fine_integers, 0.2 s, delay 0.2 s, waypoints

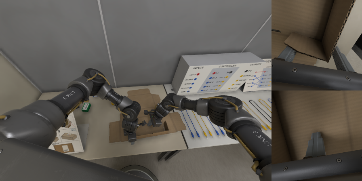R 472 -2 797, -14 32 -94, 92 40 0, 0. L 353 101 814, 1 -1 -100, -92 -40 -1, 77. Base. Camera 124 18 1544, 65 16 -74, 23 -97 0
47158,-186,79733,-15569,-23689,-2787,0,35335,10080,81352,-26266,17230,-157,7655,0,0,0

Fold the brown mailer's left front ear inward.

47065,-401,78750,-15656,-23699,-2747,21,36865,5980,81376,-26252,17257,83,5964,1,-1,2
